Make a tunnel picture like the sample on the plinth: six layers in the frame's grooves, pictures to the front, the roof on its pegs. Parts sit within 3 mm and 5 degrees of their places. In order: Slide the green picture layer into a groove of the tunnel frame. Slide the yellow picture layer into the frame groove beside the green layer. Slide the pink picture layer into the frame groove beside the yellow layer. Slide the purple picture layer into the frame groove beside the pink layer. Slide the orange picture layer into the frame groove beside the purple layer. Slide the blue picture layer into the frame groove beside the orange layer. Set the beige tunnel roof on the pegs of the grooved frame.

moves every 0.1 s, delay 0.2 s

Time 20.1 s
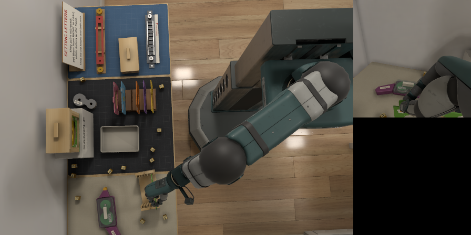C583 R483795206493579439400495505000t515540624i517551626m506545563e525670246

R500504500
R500504500
R500504500
hold
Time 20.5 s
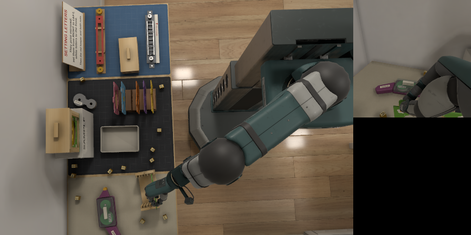C583 R483797206493579439400495505000t515540624i517551626m506545563e524671246

hold
hold
R499506501501500500500
R498514501
R497522501
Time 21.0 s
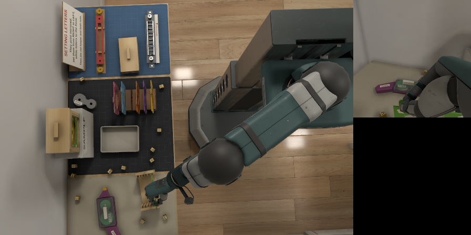C583 R483798206493579439400495505000t515540624i517551626m506545563e524672246

R497526501
R498527501
R499527501
R500523501
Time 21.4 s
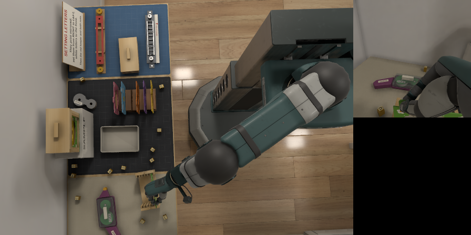C583 R482806207493579439400495505000t515540624i517551626m506545563e523680245

R500518501
R499511501
R500506501
hold
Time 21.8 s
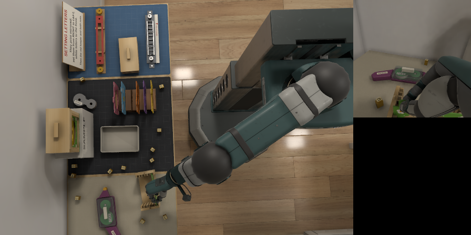C583 R482816207492579439400495506000t515540624i517551626m506545563e522690245

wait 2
Rt501508498i501494498
R500498500t500501500i500501500
R500492500t500498500i500502500
R500486501t500496500i499503500
